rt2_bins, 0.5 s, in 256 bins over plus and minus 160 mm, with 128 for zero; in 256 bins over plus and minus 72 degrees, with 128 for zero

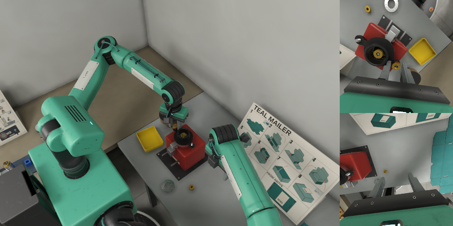R 467 -211 223, -1 0 -100, 1 -100 0, 66. L 486 82 179, 0 0 -100, -44 90 0, 31. Base. Camera 62 -536 1142, 36 55 -76, 80 -59 -5

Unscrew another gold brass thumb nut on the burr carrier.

0 128 128 128 128 128 128 102 129 128 128 128 128 22 183 128 128 128
